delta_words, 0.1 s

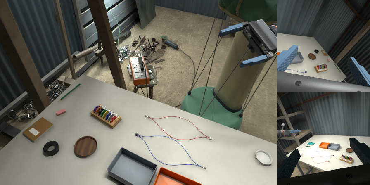R -60 237 1033, 13 7 -99, -99 1 -13, 110. L 286 329 516, -94 13 -30, -33 -30 90, 110. Camera 735, 1 71 70, 100 -1 0

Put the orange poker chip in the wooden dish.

R up 1 tipaway 0 L left 1 down 1 tipaway 0 close 40
